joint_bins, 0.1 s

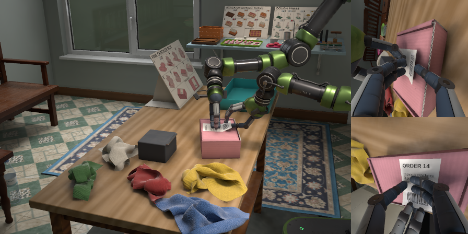R joints -11 26 60 59 -82 94, 561 25 870, -3 32 -95, 4 -95 -32, 6, tips 0 -13 145, 12 9 145, -12 10 146. L joints -25 -2 100 6 -85 17, 504 13 878, 77 -23 -60, -62 -3 -78, 16, tips 0 18 145, 12 -15 146, -12 -15 147. Torso joints 668. Base. Camera 618 1441 1466, 7 -93 -37, -100 -6 -2

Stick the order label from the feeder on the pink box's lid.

128 128 128 128 128 128 68 128 128 128 128 128 128 128 129 128 128 127 129 128 128 128 40 128 128 128 128 128 128 128 128 128 128 128 128 128
